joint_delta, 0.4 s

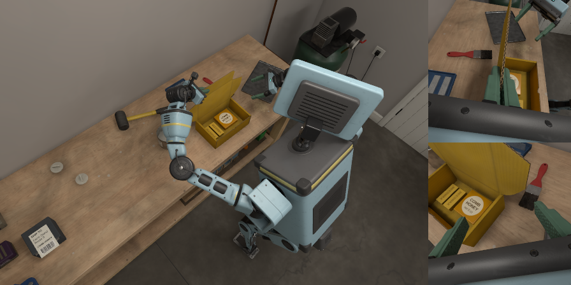R joints 105 72 -72 125 -100 48 10, 521 -225 1068, 60 53 -60, 70 -71 7, 102. L joints 118 29 -69 71 -55 69 -52, 607 47 1178, 4 -84 -53, -100 1 -10, 2. Torso joints 422. Base. Camera -28 681 2234, 33 -38 -86, -67 -74 7

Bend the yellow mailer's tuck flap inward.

R500499500499500501500500 L457628486777319249420498 B500500500
